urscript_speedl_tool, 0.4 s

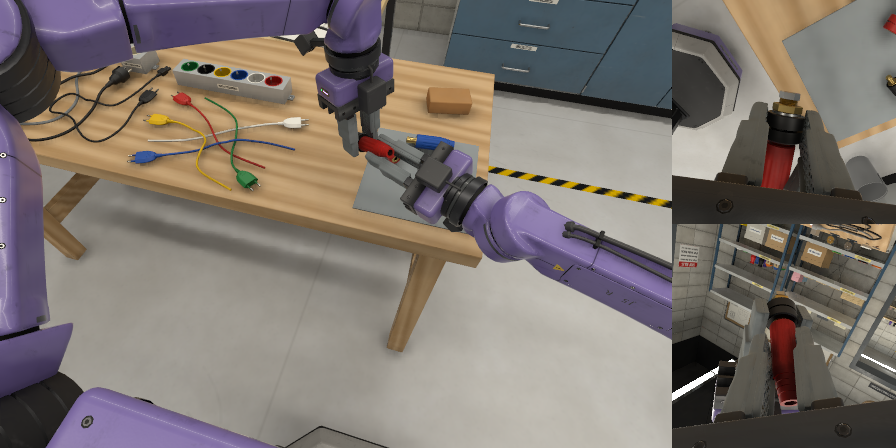R 66 381 403, -74 3 68, -58 48 -65, 20. L 37 389 437, 12 99 -3, 81 -8 58, 27. Camera 576, 0 81 58, 100 0 0

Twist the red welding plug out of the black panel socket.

speedl(in_tool([-0.004, -0.016, 0.001, -0.82, 0.00, -1.60]), a=5) # right
rq_move(254) # right
speedl(in_tool([0.000, 0.000, 0.000, 0.00, 0.00, 0.00]), a=5) # left
rq_move(255) # left
